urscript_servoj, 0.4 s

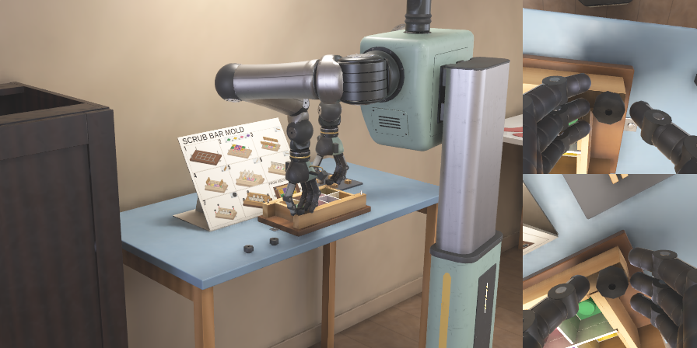R joints 97 47 -124 104 -60 -1 -93, 486 -287 921, -1 1 -100, -54 -84 0, 35, tips 0 -27 145, 23 24 146, 0 25 147, -23 25 146. L joints 86 12 -110 108 -71 -10 86, 398 9 920, 0 -1 -100, 15 99 -1, 34, tips 0 27 145, 23 -25 147, 0 -25 147, -23 -24 146. Torso joints 846. Base. Camera -780 1721 1638, 59 -76 -28, -79 -61 -1
servoj([1.6928, 0.8248, -2.1727, 1.8127, -1.0531, -0.0239, -1.6222]) # right
rq_move(185) # right
set_thumb([0.000, -0.027, 0.145]) # right
set_index([0.023, 0.024, 0.146]) # right
set_middle([0.000, 0.025, 0.147]) # right
set_ring([-0.023, 0.025, 0.146]) # right
servoj([1.5020, 0.2064, -1.9200, 1.8777, -1.2317, -0.1728, 1.5025]) # left
rq_move(186) # left
set_thumb([0.000, 0.027, 0.145]) # left
set_index([0.023, -0.025, 0.147]) # left
set_middle([0.000, -0.025, 0.147]) # left
set_ring([-0.023, -0.024, 0.146]) # left
set_torso([0.846])
set_base([0.000, 0.000, 0.0000])

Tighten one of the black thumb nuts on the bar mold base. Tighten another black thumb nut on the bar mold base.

servoj([1.7140, 0.8077, -2.2068, 1.8256, -1.0409, -0.0320, -2.5245]) # right
rq_move(184) # right
set_thumb([0.000, -0.026, 0.145]) # right
set_middle([0.000, 0.026, 0.146]) # right
servoj([1.4820, 0.2073, -1.8982, 1.8835, -1.2616, -0.1972, 2.4113]) # left
set_index([0.023, -0.025, 0.146]) # left
set_ring([-0.023, -0.025, 0.146]) # left
set_base([0.000, 0.000, 0.0001])
